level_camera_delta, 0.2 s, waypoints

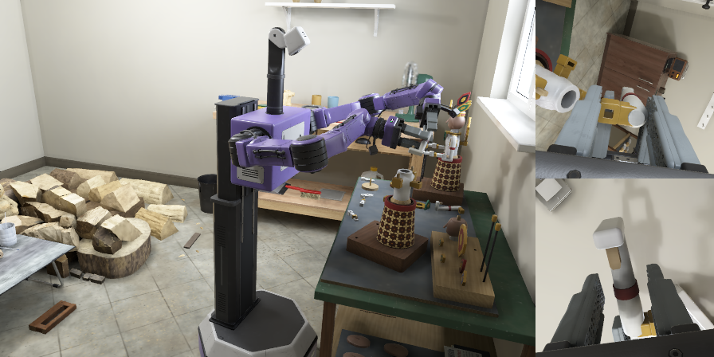R 497 336 1303, 89 17 -43, 9 85 52, 41. L 532 320 1345, -21 51 -83, -9 -86 -50, 43. Base. Camera 750, 1 34 94, 100 -3 0

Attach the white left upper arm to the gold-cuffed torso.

R500500500500500500500 L500500500500500500490 B500500500
